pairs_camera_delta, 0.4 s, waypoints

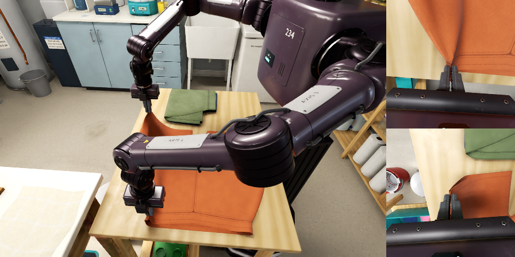R -203 -87 934, -1 73 68, 100 6 -4, 2. L -140 267 664, 0 74 68, 100 5 -5, 3. Base. Camera 1505, 1 -74 -68

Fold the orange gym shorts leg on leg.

R: position x=+42 y=-28 z=-31 rotation rx=+0.0 ry=+0.2 rz=-0.2 grip=-2 | L: position x=+13 y=-12 z=-13 rotation rx=+0.0 ry=+0.1 rz=-0.1 grip=+1 | base forward=+0 left=+0 turn_left=+0.0
